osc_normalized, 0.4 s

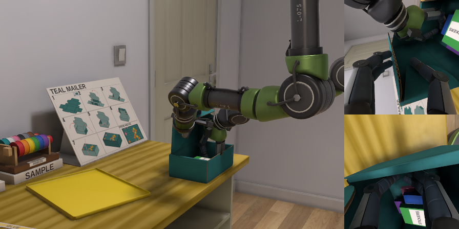R 542 74 21, 27 -1 -96, -93 -25 -26, 4, tips 0 -11 146, 12 11 147, -12 9 146. L 504 176 182, 67 -71 -22, 3 32 -95, 36, tips 0 26 145, 12 -29 147, -12 -26 147. Base. Camera -614 987 478, 82 -54 -20, -55 -84 1

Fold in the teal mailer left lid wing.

[0.002, -0.001, -0.001, 0.000, 0.000, 0.000, 0.63, 0.000, 0.000, 0.000, 0.000, -0.006, 0.000, 0.000, 0.000, 0.000, -0.054, 0.026, -0.001, -0.171, 0.360, -0.009, 0.09, 0.000, 0.064, 0.000, 0.000, -0.048, -0.002, 0.000, -0.059, 0.000, 0.000, 0.000, 0.000]
